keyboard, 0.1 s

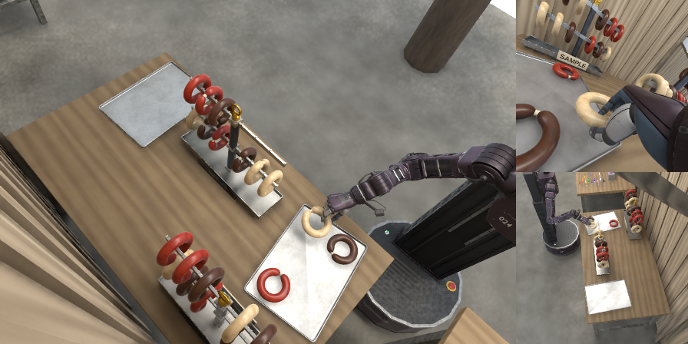R 362 1088 468, -27 93 -26, -94 -31 -15, 12, tips 13 22 104, 13 55 105, 5 38 53, -8 35 48, -18 34 43. Base. Camera 1158, 10 86 50, 99 -12 0

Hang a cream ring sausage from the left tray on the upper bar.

> a3 r10 w4 i5 q2 j3 x12 thumb 0 2 -1 index 0 -2 -1
